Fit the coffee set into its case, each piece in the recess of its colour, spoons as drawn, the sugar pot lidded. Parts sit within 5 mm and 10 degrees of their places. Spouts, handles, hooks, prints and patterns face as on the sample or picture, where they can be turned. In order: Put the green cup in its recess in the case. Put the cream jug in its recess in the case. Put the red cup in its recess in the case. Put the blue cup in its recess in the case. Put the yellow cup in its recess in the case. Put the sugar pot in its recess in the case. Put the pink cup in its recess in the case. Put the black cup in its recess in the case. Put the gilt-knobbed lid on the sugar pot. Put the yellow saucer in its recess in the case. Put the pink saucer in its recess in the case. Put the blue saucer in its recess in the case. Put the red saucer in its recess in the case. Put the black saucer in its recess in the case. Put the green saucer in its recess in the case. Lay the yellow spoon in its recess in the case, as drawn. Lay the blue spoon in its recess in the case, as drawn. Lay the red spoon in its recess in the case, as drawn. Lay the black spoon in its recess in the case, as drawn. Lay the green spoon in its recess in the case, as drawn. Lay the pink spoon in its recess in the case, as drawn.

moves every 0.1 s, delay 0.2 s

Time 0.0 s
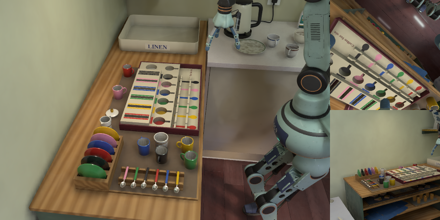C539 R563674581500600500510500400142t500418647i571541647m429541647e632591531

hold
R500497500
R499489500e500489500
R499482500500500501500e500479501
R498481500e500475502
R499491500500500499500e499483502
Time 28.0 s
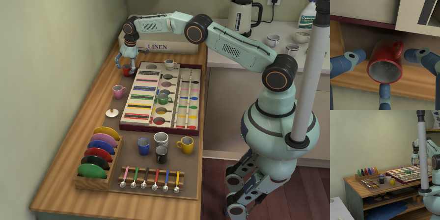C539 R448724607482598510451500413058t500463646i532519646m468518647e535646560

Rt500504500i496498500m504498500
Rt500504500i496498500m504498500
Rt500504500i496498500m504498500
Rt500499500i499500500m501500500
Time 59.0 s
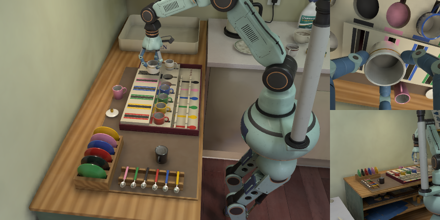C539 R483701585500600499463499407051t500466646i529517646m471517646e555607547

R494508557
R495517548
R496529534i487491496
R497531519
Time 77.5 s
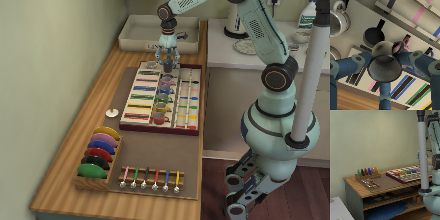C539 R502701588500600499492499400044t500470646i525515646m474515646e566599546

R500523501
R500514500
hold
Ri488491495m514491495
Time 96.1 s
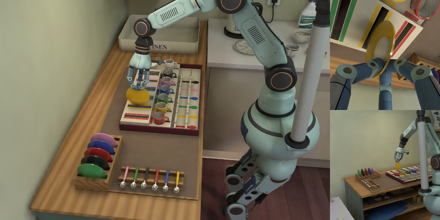C539 R470696523485595473489471405001t500490647i506505646m493505645e558600527

R502507501
R502511502499501500500
R501514502i493488494m505492496
R500516502
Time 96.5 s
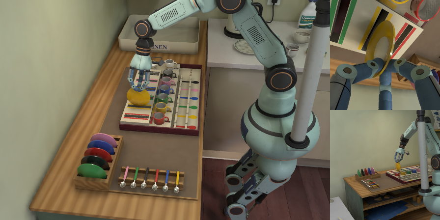C539 R470699523484595471489470405001t500490647i506505646m493505645e557600528

R500516502
R500514501
R500512501
R500509500
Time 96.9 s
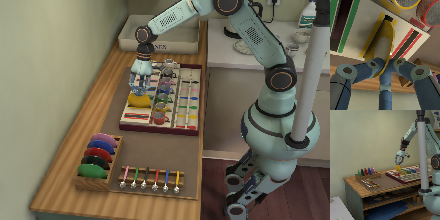C539 R471706524484594471489469406001t500490647i506504646m493505645e555602528

R500505500
R500502500
hold
Rt500514492m504491495
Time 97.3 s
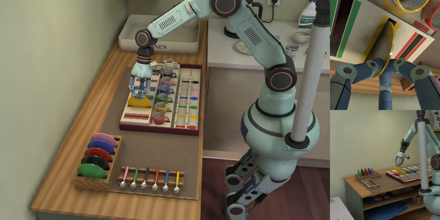C539 R470708524484594471489469405001t500490647i506504646m493505645e554603529

hold
R500501500t500511494i494493495m504494497
Rt500504498i498497498m501498499
Rt500499500i501500500m499501500
R500497501t500497500i503501500m497501500
R500491503t500495500i505502500m495502500
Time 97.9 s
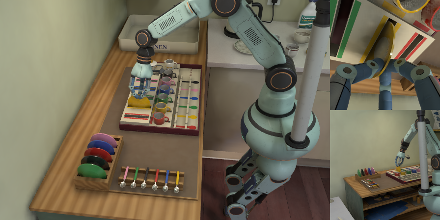C539 R471708524484595471489469405002t500490647i506505646m493505645e554603529

R500479504t500488499i513506500m489505501
R499471502t500490499i511505500m491505501
R492475490t500495500
R486485475501500500500i503501500
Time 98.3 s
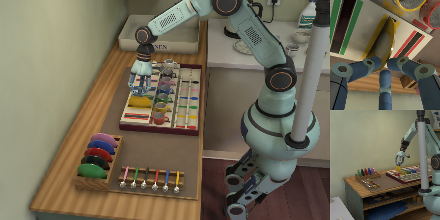C539 R470702525484594471489469405020t500480647i514509646m485509646e556601528

R480493460502500500500
R476498451502500500500
R474500447502500500500
R474500447502500500500
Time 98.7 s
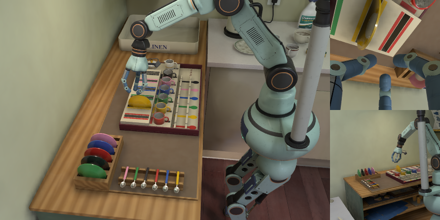C539 R464696513484595473489471405028t500478647i519511646m482511646e553603522

R475500447502500500500
R475500446502500500500
R475500447502500500500
R475501449502500500500
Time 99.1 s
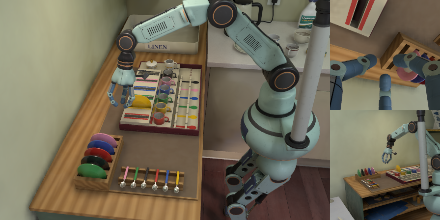C539 R453696490485596477488475404028t500478647i519511646m481511646e544612511

R478506455
R483512464501501501500
R489513477
R494512489
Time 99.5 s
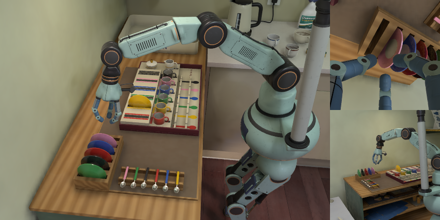C539 R443698469486597480488478403028t500478647i519511646m481511646e535627500

R498507497
R500502499
R500500500
hold
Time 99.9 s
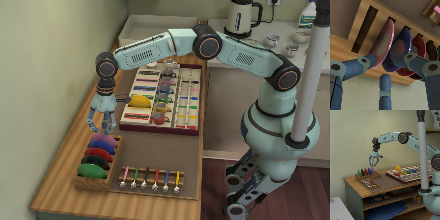C539 R441702464485597480488478403028t500478647i519511646m481511646e534630499

R499501500t500506500i496498501m503498501
R499508498
R498515497499499500500t500506500i496498500m504497500
R498516497t500506500i495497500m505497500
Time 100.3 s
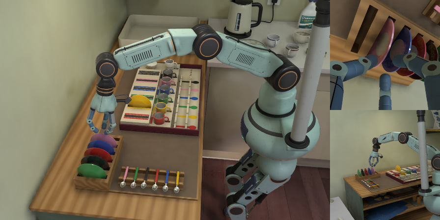C539 R440704464485597480488478403022t500482647i517509647m483510647e533631499

R498512498t500506500i495497500m505497500
R499506498t500506500i495497500m505497500
R499503499t500502499i494497499m505497499
Rt500500499i494497499m505497499
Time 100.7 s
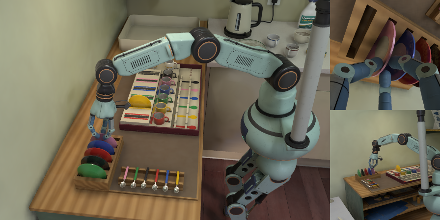C539 R440709463485597479489477403010t500488647i512506647m488507647e532633498

Ri499500500m505497500
R500500500t500505498i497498498m503498498
Rt500510496i493495495m507495495
R500496500t500514494i488492492m511493492
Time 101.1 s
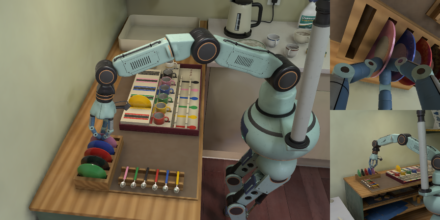C539 R440709463485597479489477403004t500488647i508505647m493505647e532633498

R500490500m510492493
R500478500i490491493
R500465500t500511494m509491493
R501457501
